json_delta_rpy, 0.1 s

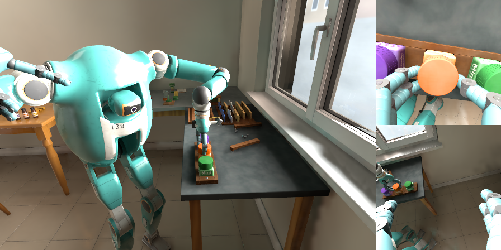R 318 -266 427, 57 52 -64, 59 -80 -13, 126, tips 0 -75 146, 12 74 147, -12 74 147. L 334 224 72, 0 0 -100, 77 -64 0, 46, tips 0 32 145, 12 -34 146, -12 -28 146. Base. Camera 828 -332 523, -66 63 -41, 71 70 -5

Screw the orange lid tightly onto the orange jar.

{"left": {"rotation": {"roll": 0.1, "pitch": -0.2, "yaw": -10.9}, "grip": 0.00, "index": {"index_x": 0.0, "index_y": 1.9, "index_z": -1.0}, "middle": {"middle_x": 0.0, "middle_y": -1.6, "middle_z": 0.8}}}
